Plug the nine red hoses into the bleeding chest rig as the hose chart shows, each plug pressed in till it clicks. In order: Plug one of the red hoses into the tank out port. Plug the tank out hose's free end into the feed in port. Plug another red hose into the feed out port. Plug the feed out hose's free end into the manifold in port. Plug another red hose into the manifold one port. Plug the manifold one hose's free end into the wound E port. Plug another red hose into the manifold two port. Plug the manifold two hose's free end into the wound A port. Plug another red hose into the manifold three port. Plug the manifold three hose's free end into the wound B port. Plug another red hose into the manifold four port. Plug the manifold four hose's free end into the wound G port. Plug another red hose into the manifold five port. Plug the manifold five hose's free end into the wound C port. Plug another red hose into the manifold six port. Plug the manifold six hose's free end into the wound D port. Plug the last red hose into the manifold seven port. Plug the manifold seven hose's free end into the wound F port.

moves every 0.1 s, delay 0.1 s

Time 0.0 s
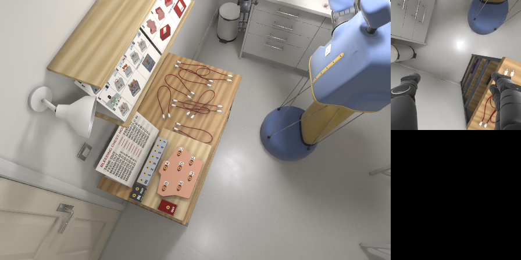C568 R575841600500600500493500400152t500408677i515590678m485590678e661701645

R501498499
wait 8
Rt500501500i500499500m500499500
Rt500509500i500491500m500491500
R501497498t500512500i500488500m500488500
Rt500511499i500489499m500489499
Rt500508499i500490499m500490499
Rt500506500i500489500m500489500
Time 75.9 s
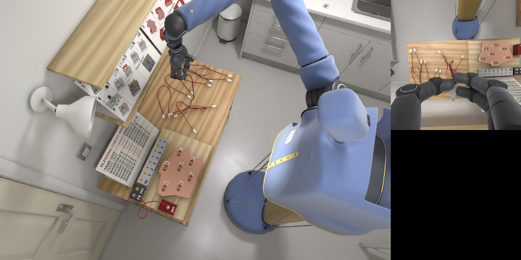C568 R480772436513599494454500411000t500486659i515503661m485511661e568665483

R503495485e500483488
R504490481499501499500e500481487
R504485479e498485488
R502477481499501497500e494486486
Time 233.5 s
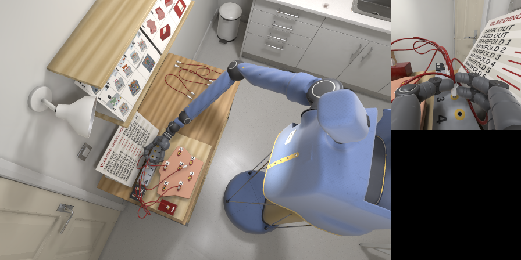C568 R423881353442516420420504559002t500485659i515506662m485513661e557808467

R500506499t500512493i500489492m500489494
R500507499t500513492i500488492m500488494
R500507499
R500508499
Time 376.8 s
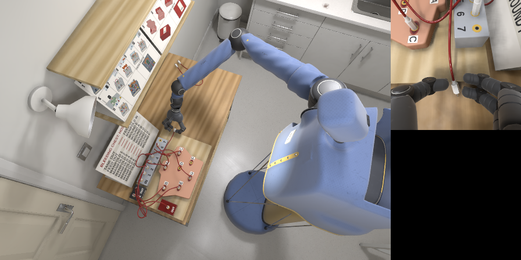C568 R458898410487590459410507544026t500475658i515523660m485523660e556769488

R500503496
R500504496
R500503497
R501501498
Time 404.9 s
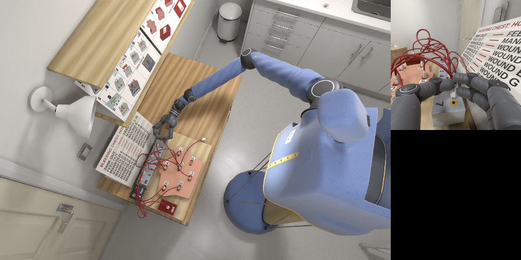C568 R436878388449518416414501552000t500486659i515503659m485511661e576803484

hold
hold
hold
hold
R500499499
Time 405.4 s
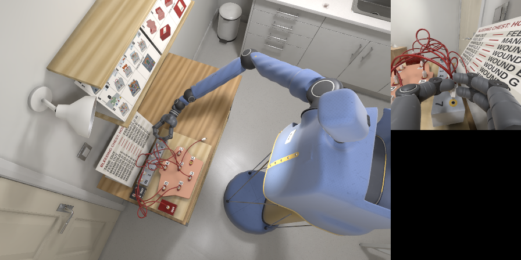C568 R435878388449518416414501552000t500486659i515503659m485511661e576803484

hold
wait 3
R502499501
R503499502
R503499503
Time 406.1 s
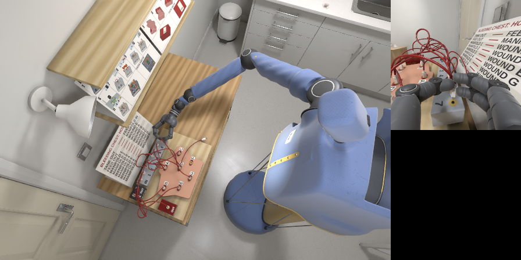C568 R435878388449518416414501552000t500486659i515503659m485511661e576803484

R503500502
R502501500
R500502498
R499503497
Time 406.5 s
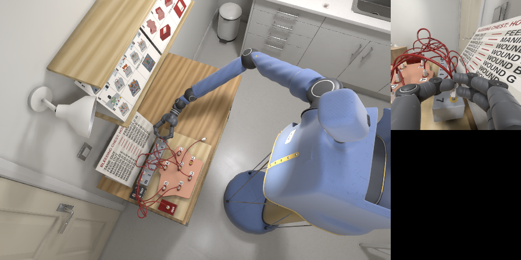C568 R436878390449518416414501552000t500486659i515503659m485511661e577803484

R499503496
R499502495
R499503495
R499504495
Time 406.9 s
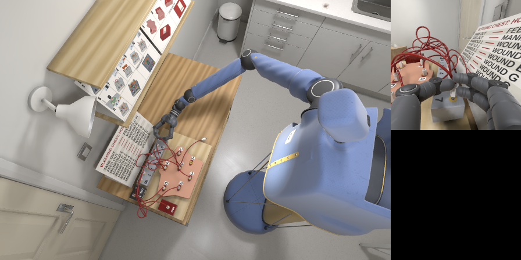C568 R436880389449518416414501552000t500486659i515503659m485511661e576804483

R501498500
R502497501
hold
R501499498
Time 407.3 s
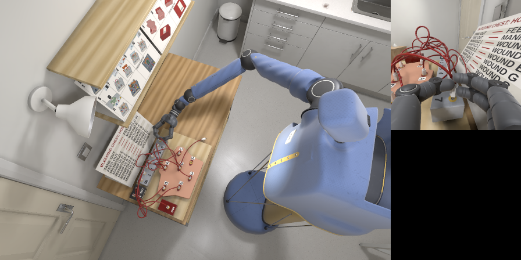C568 R436880389449518416414501552000t500486659i515503659m485511661e576804483

hold
hold
R502500499499500501500
R504503499496500503500
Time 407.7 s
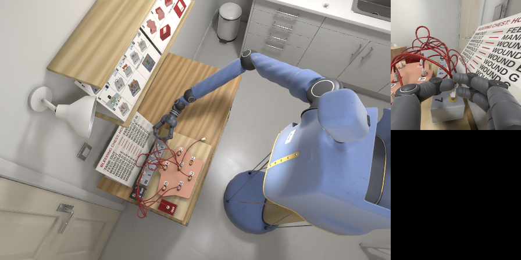C568 R436880389449518416414501552000t500486659i515503659m485511661e576804483

R504506499495500503500
R503507499496500502500
R502506498
R503507498499500500500
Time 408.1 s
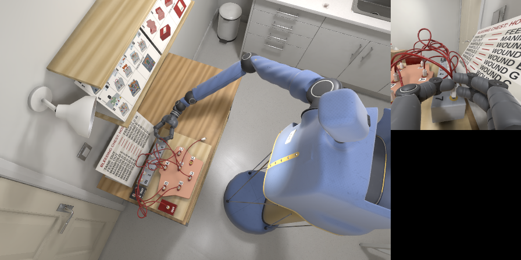C568 R436881389449511415414500552000t500486659i515503659m485511661e577808480

R503508499498500500500
R502508499498500500500
R502508498498500500500
R503509498498500501500
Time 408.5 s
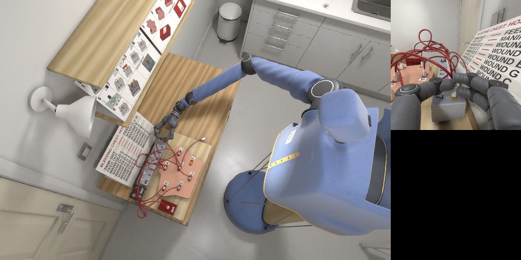C568 R436882389449508414414501551000t500486659i515503659m485511661e577810479

R502507498497500501500
R502507498497500501500
R502508498498500501500
R502508498498500501500
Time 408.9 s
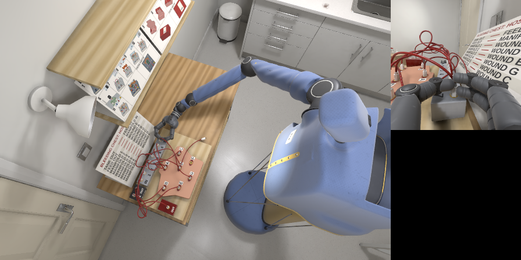C568 R437883389449505414414501551000t500486659i515503659m485511661e578813477

R502508498
hold
R502508498
hold
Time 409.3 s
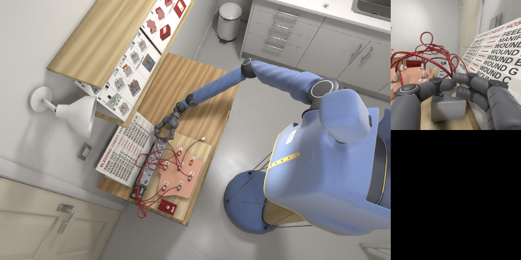C568 R437883390449502414414500551000t500486659i515503659m485511661e578814476

hold
R502498498t500512493i500493496m500488494
R503498498t500504496i500502498m500496496
Rt500494500i500514500m500506498
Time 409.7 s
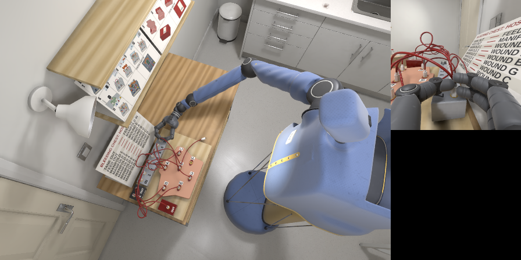C568 R437883390449502414414501551000t500486659i515503659m485512661e578814476

R503499498t500489500i500519500m500511499
Rt500488501i500517501m500512500
Rt500493500i500509501m500508501
R502498503t500498500m500503501
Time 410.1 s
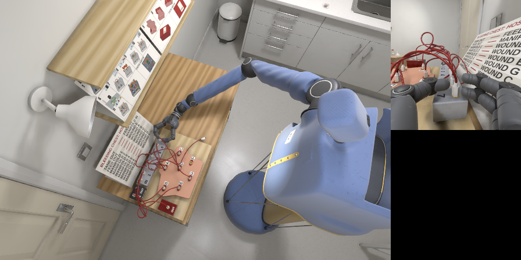C568 R437883389449502414414501551024t500475659i515522660m485522660e579814477

R505497507
R511494517
R517490526500501501500m500499500
R521483534499504506500e528495517
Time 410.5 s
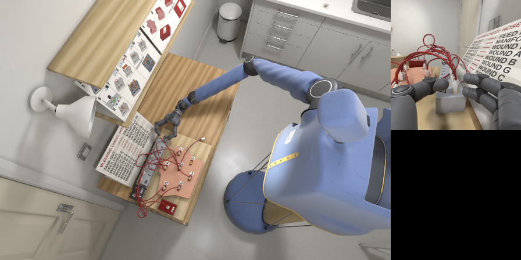C568 R440882393449502414414501551026t500475659i515523660m485524660e582813479

R521476534498507511500
R516472525497511517500
R512470513495515520500
R512468501495520517500
